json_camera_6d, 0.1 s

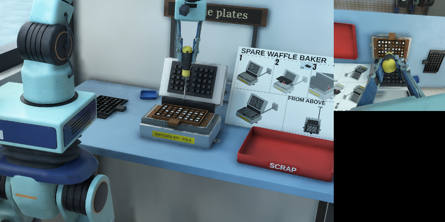R 66 -182 1509, -5 89 45, -100 -5 0, 31. Base. Camera 713, 4 -92 -39
{"arm": {"position": [0.066, -0.182, 1.509], "rotation": [-0.023, 0.452, -0.892, -0.999, -0.052, -0.001], "gripper": 0.031}, "base": [0.000, 0.000, 0.000]}

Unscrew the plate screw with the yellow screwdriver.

{"arm": {"position": [0.120, -0.169, 1.512], "rotation": [-0.172, 0.397, -0.901, -0.985, -0.100, 0.144], "gripper": 0.021}, "base": [0.000, 0.000, 0.000]}
